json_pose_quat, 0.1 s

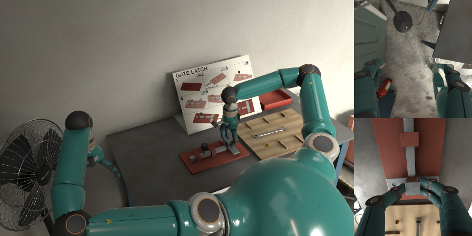R 477 -185 49, 0 -2 -100, 99 -14 1, 22, tips 0 -20 144, 12 19 146, -12 19 146. L 400 423 206, 0 0 -100, 0 -100 0, 126, tips 0 75 145, 12 -74 147, -12 -74 147. Base. Camera -406 544 942, 73 -40 -55, -51 -86 -7
{"right": {"position": [0.477, -0.185, 0.049], "rotation": [0.009, 0.755, 0.656, -0.006], "gripper": 0.022, "thumb": [0.000, -0.020, 0.144], "index": [0.012, 0.019, 0.146], "middle": [-0.012, 0.019, 0.146]}, "left": {"position": [0.400, 0.423, 0.206], "rotation": [0.000, -1.000, 0.000, 0.000], "gripper": 0.126, "thumb": [0.000, 0.075, 0.145], "index": [0.012, -0.074, 0.147], "middle": [-0.012, -0.074, 0.147]}, "base": [0.000, 0.000, 0.000]}

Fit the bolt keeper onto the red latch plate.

{"right": {"position": [0.476, -0.185, 0.038], "rotation": [0.008, 0.755, 0.656, -0.005], "gripper": 0.008, "thumb": [0.000, 0.010, 0.128], "index": [0.012, -0.007, 0.135], "middle": [-0.012, -0.006, 0.136]}, "left": {"position": [0.399, 0.423, 0.207]}}
